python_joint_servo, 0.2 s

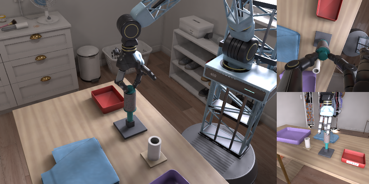R joints 4 24 -20 104 10 55 157, 644 -212 260, -1 1 -100, -100 8 1, 28, tips 0 -26 175, 30 116 164, 0 26 178, -30 118 162. Torso joints 472. Camera 1285 475 907, -58 -57 -59, -71 70 1
arm.servo_j([0.073, 0.410, -0.346, 1.818, 0.167, 0.957, 2.732])
arm.gripper.move(0.028)
arm.move_thumb(0.000, -0.026, 0.175)
arm.move_index(0.030, 0.116, 0.164)
arm.move_middle(0.000, 0.026, 0.178)
arm.move_ring(-0.030, 0.118, 0.162)
torso.move(0.472)

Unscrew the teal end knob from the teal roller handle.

arm.servo_j([0.136, 0.402, -0.267, 1.824, 0.131, 0.937, 2.369])
arm.gripper.move(0.013)
arm.move_thumb(0.000, -0.012, 0.170)
arm.move_index(0.030, 0.108, 0.169)
arm.move_middle(0.000, 0.001, 0.169)
arm.move_ring(-0.030, 0.110, 0.168)
